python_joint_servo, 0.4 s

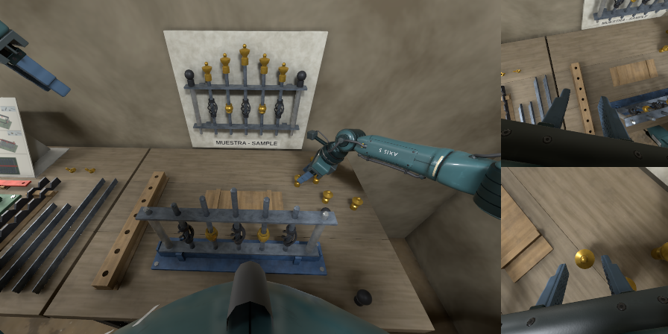R joints 75 39 -94 68 -80 50 -36, 601 -193 67, 24 40 -89, 86 -51 0, 51. L joints 123 70 -94 93 -77 91 -1, 487 376 424, 39 -18 -90, -45 -89 -1, 44. Torso joints 432. Base. Head 0 43. Camera 112 0 564, 73 0 -69, 0 -100 0
right.servo_j([1.308, 0.672, -1.639, 1.190, -1.390, 0.871, -0.631])
right.gripper.move(0.051)
left.servo_j([2.149, 1.214, -1.641, 1.617, -1.336, 1.585, -0.018])
left.gripper.move(0.044)
torso.move(0.432)
base.move(0.000, 0.000, 0.000)
head.move(-0.002, 0.755)

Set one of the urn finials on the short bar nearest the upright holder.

right.servo_j([1.269, 0.600, -1.636, 1.100, -1.388, 0.844, -0.659])
